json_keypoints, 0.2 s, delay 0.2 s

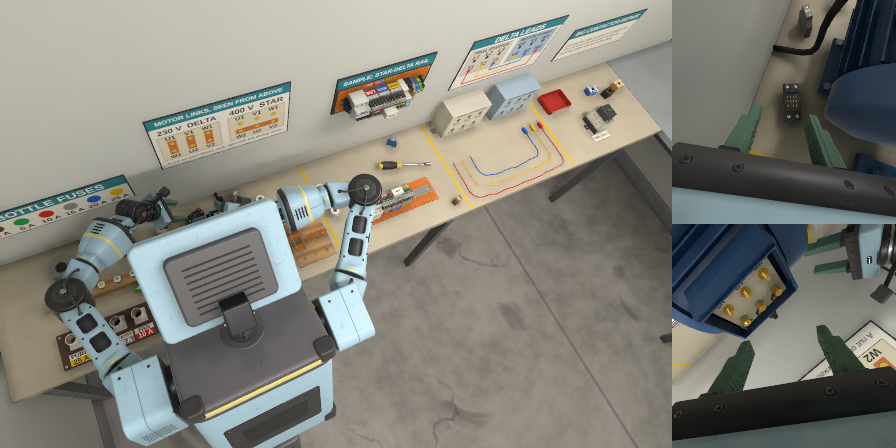R 495 -105 256, 68 20 -71, 22 86 45, 75. L 613 47 102, 18 -58 -79, -98 -14 -12, 52. Base. Camera -127 23 1560, 30 -29 -91, -43 -89 14
{"right": {"points": [413.2, -128.7, 341.0, 484.0, -145.8, 234.6, 505.0, -64.1, 277.5]}, "left": {"points": [590.8, 116.8, 197.1, 577.3, 41.9, 97.7, 647.7, 51.9, 106.4]}, "base": [0.0, 0.0, 0.000]}

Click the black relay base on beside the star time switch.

{"right": {"points": [413.4, -129.2, 340.9, 484.2, -146.3, 234.5, 505.2, -64.5, 277.4]}, "left": {"points": [604.2, 120.8, 132.3, 574.3, 31.4, 49.9, 645.8, 36.0, 50.1]}, "base": [0.0, 0.1, 0.000]}
